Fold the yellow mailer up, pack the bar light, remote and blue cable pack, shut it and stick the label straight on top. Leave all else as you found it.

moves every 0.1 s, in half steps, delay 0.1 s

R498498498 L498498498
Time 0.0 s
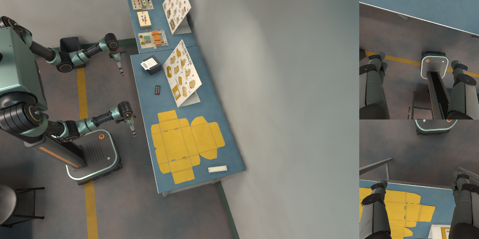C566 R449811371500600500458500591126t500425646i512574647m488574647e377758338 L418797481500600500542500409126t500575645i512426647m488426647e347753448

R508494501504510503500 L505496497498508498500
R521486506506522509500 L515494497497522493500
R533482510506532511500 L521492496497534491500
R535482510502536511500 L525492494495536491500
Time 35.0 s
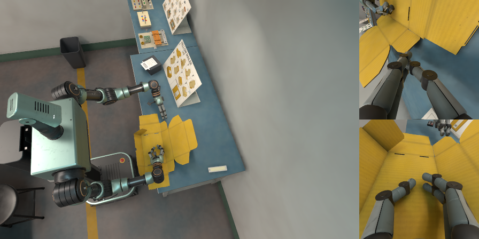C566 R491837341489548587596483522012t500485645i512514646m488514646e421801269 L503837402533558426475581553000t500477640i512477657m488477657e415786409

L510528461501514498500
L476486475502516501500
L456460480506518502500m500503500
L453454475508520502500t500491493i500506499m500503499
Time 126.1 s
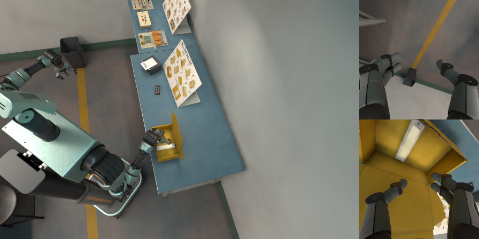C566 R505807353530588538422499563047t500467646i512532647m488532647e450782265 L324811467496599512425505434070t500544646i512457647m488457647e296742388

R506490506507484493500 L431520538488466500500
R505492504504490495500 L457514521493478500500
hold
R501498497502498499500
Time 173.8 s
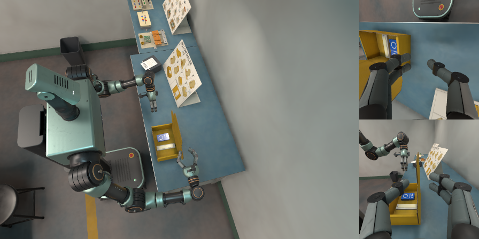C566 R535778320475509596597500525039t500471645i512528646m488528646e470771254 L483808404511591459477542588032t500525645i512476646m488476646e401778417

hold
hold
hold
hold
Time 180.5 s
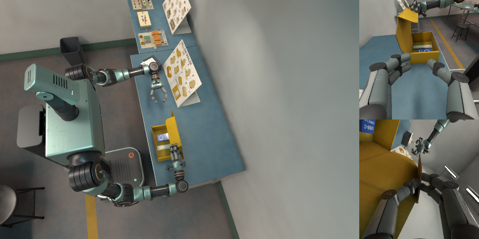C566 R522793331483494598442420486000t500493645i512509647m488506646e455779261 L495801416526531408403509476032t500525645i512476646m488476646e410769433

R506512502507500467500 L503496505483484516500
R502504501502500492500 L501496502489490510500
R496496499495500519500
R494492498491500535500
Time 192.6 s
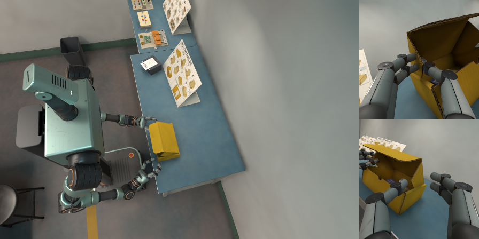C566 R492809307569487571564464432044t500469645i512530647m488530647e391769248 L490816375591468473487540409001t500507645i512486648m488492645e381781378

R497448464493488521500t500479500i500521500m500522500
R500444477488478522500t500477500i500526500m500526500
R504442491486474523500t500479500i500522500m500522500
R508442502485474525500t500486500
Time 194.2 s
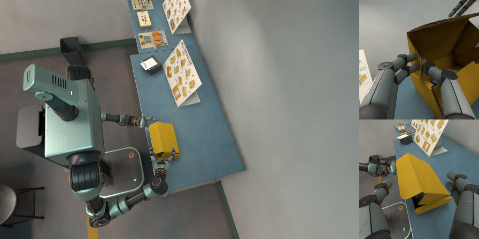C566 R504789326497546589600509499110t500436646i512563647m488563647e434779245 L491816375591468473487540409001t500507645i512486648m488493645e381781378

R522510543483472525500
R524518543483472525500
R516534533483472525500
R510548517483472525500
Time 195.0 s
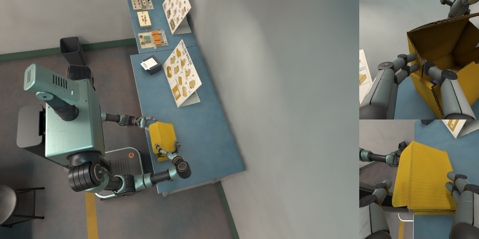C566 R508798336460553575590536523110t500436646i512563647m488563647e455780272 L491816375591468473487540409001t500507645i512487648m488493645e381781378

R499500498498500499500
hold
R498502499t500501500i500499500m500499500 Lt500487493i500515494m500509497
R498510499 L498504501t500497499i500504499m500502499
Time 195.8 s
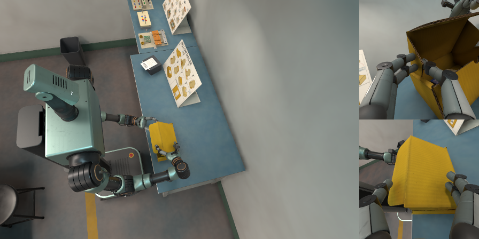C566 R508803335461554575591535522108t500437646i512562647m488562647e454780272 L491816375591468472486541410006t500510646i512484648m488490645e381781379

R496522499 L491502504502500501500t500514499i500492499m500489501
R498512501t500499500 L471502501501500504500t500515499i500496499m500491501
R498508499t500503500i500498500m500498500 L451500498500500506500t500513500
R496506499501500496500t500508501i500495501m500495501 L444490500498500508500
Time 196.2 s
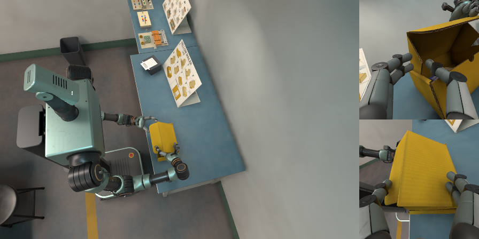C566 R508806335461554575591534523109t500436645i512561647m488562647e453780272 L486817375592472471484540410028t500525645i512478647m488480646e375779378

R494506498502500494500t500512502i500492502m500492502 L444484510497500512500t500499501
R496508499502502492500i500493501 L446474532496500515500t500496500m500499500
R498508499500502492500t500509501i500494500m500492501 L450466551495500517500t500495500
R496510501500500492500m500492501 L451460560495500519500
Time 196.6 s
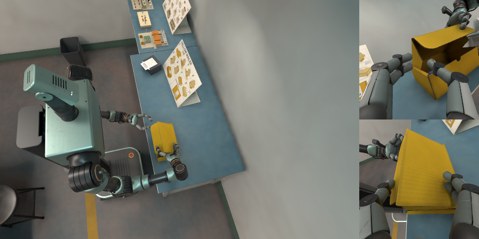C566 R508807335465555576593528523096t500443647i512553648m488559648e451781271 L475812381594481472480536409027t500523645i512479647m488479646e361773382

R496510501500500494500t500507500i500497500m500492500 L459464553495498517500
R498508499502500494500t500508500i500497500m500491500 L475478531497498512500
R498508499502500494500t500508500i500496500
R500508500502500494500t500508500i500496500m500490501
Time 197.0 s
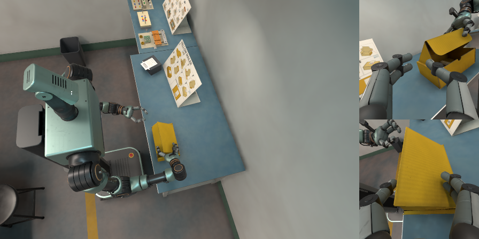C566 R508808335468556577595522523088t500448646i512550648m488556647e450781271 L469808388596490472477532408026t500522645i512479647m488479646e351767390

R500508500502502494500t500508500i500496500m500490501
R500508500502502492500t500508499i500496499m500490500
R498510499500500492500t500509499i500496499m500490500
R498510499501500490500t500509499i500496499m500490500
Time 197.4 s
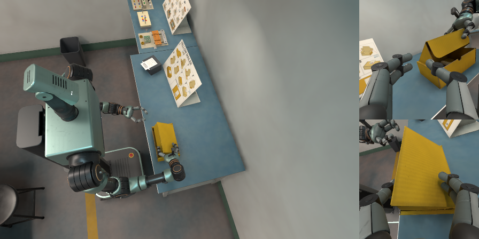C566 R508810335472556577596516523080t500451646i512545647m488552647e448782270 L469808388596489473477532408026t500522645i512479647m488479646e351767390

R494514498504500485500m500490500
R489522495506500477500t500505500i500499500m500492500
R485528494506500469500t500502500i500501500m500495500
R485532494507500467500t500501500i500503500m500496500
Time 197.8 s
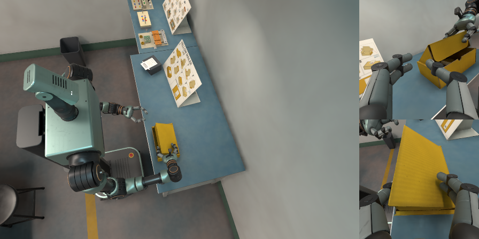C566 R507813335481557580597499524077t500452645i512543647m488550646e441783268 L469808388596489473477532408026t500522645i512479647m488479646e352767390

R485530494506500469500i500502500m500498500
R489522495505502481500t500501500i500499500m500499500
R495514497503502490500t500501500i500499500m500500501
R497508497502500494500t500499500i500501500m500501500
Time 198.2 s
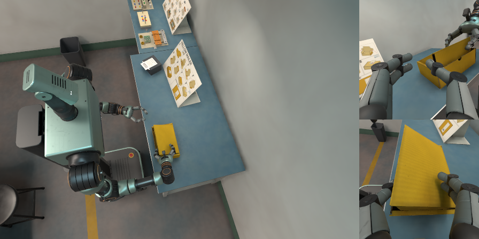C566 R505817334490556582596483523081t500450645i512544647m488553646e434783266 L469808388596489473477532408026t500522645i512479647m488479646e352767390

R497506497500500494500t500498500i500503500m500502500
R495506497t500496500i500507500m500503500
R494508498501502496500t500493500i500512500m500506500
R494510498502500494500t500493500m500506500
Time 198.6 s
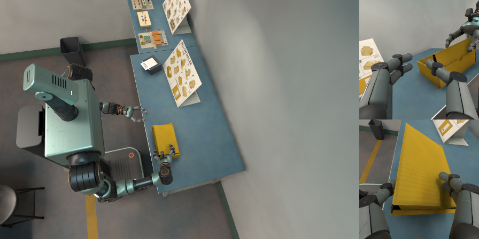C566 R504818334493556582595479523092t500445645i512551647m488558646e431783265 L469808388596489473477532408026t500522645i512479647m488479646e352767390

R493512496502500492500t500497501
R493520496503500490500
R488518497503500490500t500502500m500499501
R485496496
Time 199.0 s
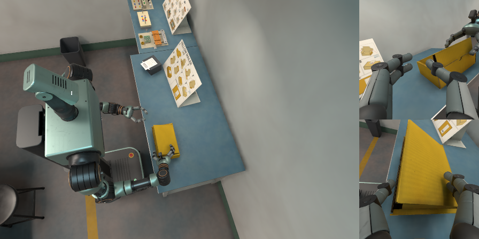C566 R503820334497555584593471523102t500442646i512556647m488566645e428783264 L469808388596489473477532408026t500522645i512479647m488479646e352767390

R473478493498500506500m500494502
R452474487497500512500m500491502
R434482485497500512500m500492502
R432496484497500510500 L498498499
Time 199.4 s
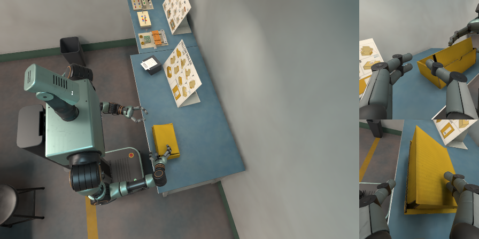C566 R494816332495556583594475523101t500443645i512556647m488565646e421782261 L470808388596489473477532408026t500522645i512479647m488479646e352767390

R441510487498500508500m500490502
R463522490m500489502
R483530495m500488502
R494530498m500488502
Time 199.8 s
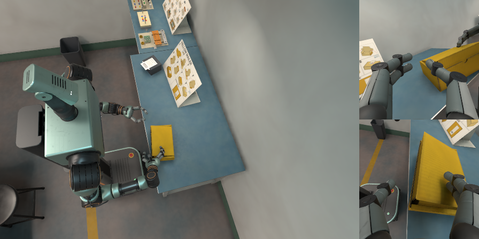C566 R486819330493556582595478523099t500443645i512556647m488562647e414781259 L469808388596489473477532408026t500522645i512479647m488479646e352767390

R496526499m500489501
R496516499499500504500
R498496493t500504500i500494500m500491500
R503454480t500510500i500488500m500487500
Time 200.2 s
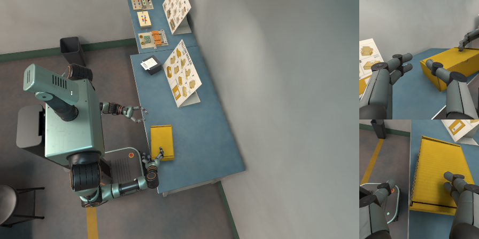C566 R486822329493556582595479523095t500444645i512555647m488556647e414781259 L469808388596489473477532408026t500522645i512479647m488479646e352767390

R511424459t500510500i500488500m500488500
R516428432t500507500i500488500m500488500
R519448420t500505500i500488500m500488500
R512474447t500505500i500488500m500488500
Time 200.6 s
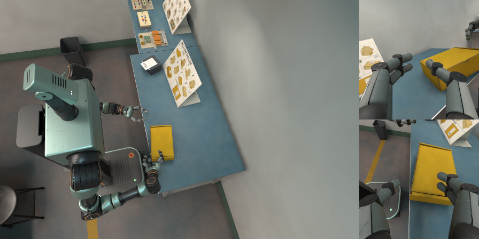C566 R488809317492557582595480523069t500454646i512540647m488541647e420775239 L469808388596489473477532408026t500522645i512479647m488479646e352767390

Rt500507500i500488500m500488500
Rt500508500i500488500m500488500
Rt500512500i500488500m500488500
Rt500512500i500488500m500488500
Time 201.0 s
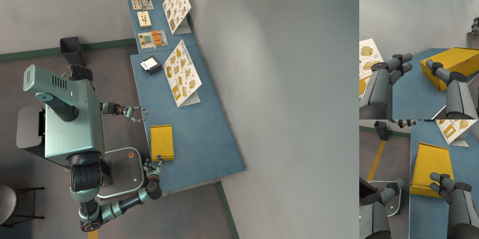C566 R489808315492556582595479523045t500463646i512526647m488526647e421774235 L469808388596489473477532408026t500522645i512479647m488479646e352767390

Rt500512500i500489500m500488500
R503500497t500512500i500495500m500494500
R504502499t500512500i500496500m500495500
Rt500502499i500497499m500497499
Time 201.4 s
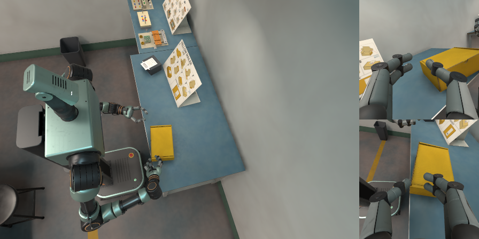C566 R490808315492556582595479523020t500479646i512517647m488516647e421774235 L469808388596489473477532408026t500522645i512479647m488479646e352767390

Rt500501500i500499500m500498500
R498498499t500501500i500499500m500499500
Rt500506499i500497499m500497499
Rt500501500i500499500m500500499 L499500502t500499500i500501500m500501500
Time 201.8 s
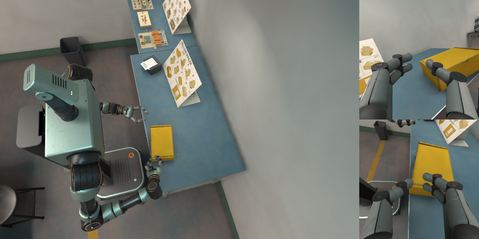C566 R490808315492556582595479523016t500481645i512514646m488514647e421774235 L469808388596489473477532408026t500522645i512479647m488479646e352767390

Rt500501500i500499500m500499500 L511504520513498499500t500498499i500503499m500502499
Rt500504499i500497499m500497499 L529510541527494501500t500499500i500501500m500501500
Rt500500501i500501500m500501500 L539514556535492501500t500498500i500502500m500502500
Rt500503499i500498499m500498499 L541516558537492501500t500495499i500504499m500504499
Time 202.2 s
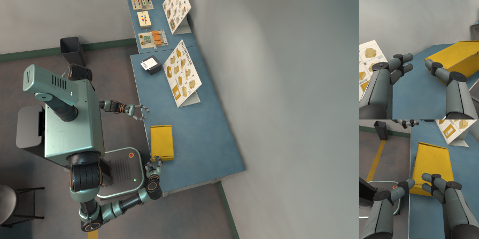C566 R490808315492556582595479523011t500484645i512513646m488512646e421774235 L474810395596493474480546413023t500520645i512480646m488480646e354768395

Rt500500501i500502501m500502501 L543514559539492500500t500501500i500500501m500500501
Rm500502501 L541514556539490500500t500502501i500499501m500498501
L539514558539490502500
L537514555539490502500i500499500m500499500
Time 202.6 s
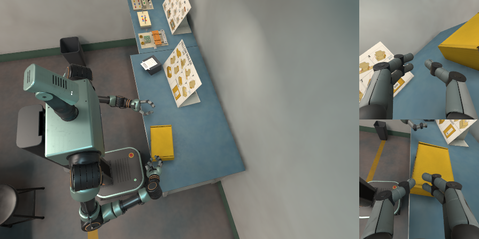C566 R490808315492556582595479523013t500484646i512514647m488514646e421774235 L483813407598500479485568428023t500521645i512481647m488480647e360771403

L539516558539490502500
L541516558539490502500
L539514556537492501500
L541514556539492502500
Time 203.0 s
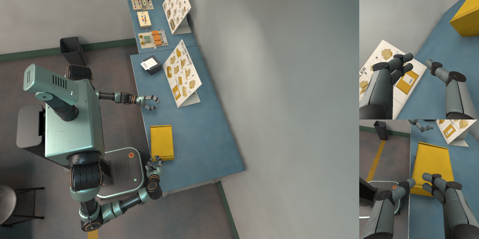C566 R490808315492556582595479523013t500484646i512514647m488514646e421774235 L491817419599506486488585449024t500521646i512480647m488480647e368773408

L541514556539490502500
L539514556539490500500
L539514556539490500500
L541516558539490502500
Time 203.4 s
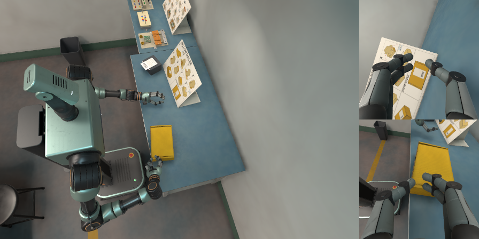C566 R490808315492556582595479523013t500484646i512514647m488514646e421774235 L500820431599509494490596474024t500521646i512480647m488480647e376776412

L539514556537490501500
L537514555537492501500
L526510536527494501500
L511504515
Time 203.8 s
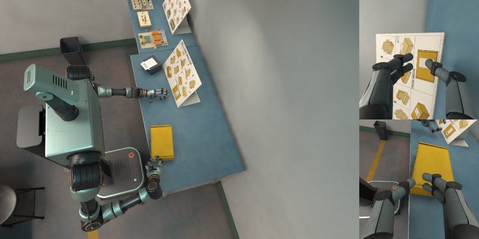C566 R490808315492556582595479523013t500484646i512514647m488514646e421774235 L508823442600510502490599497024t500521646i512480647m488480647e386778414

L499500502
hold
hold
B499502506
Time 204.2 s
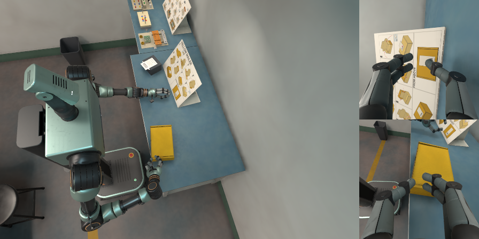C566 R490808315492556582595479523013t500484646i512514647m488514646e421774235 L508823442599510502490599498024t500521646i512480647m488480647e386778414

B497505520
L498498499 B494508536
B491511551
B489515562
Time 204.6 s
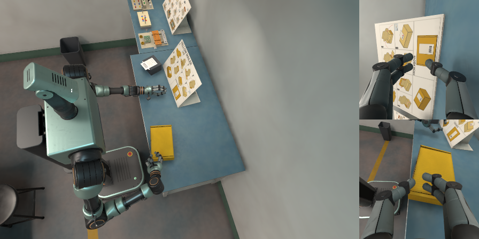C566 R488808325485556581593480531013t500484646i512514647m488514646e426774240 L494823453599510512490599497024t500521646i512480647m488480647e375778415

B488517571
B488517574
B488516573
B488515567
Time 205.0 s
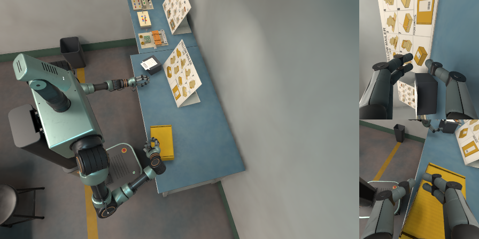C566 R479808349469556576584479550013t500484646i512514647m488514646e437774252 L459824476594510531491599495024t500521646i512480647m488480647e351778413

B490513559
B492511546
B495507530
B498503514
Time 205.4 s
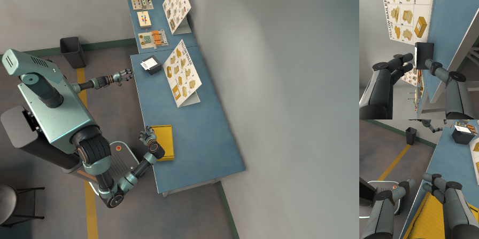C566 R470808363459557571577479561013t500484646i512514647m488514646e442774262 L433823486589510544492599494024t500521646i512480647m488480647e335778409

hold
hold
hold
hold
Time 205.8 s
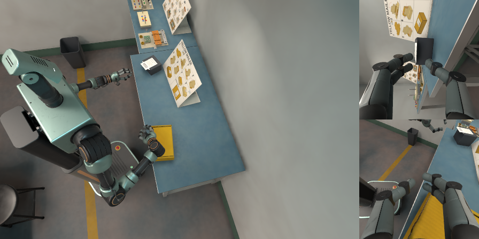C566 R471808363458556571576480561013t500484646i512514647m488514646e442774262 L433823486589510545492599494024t500521646i512480647m488480647e335778409

hold
L526498525
L558498549
L578496562500502500500
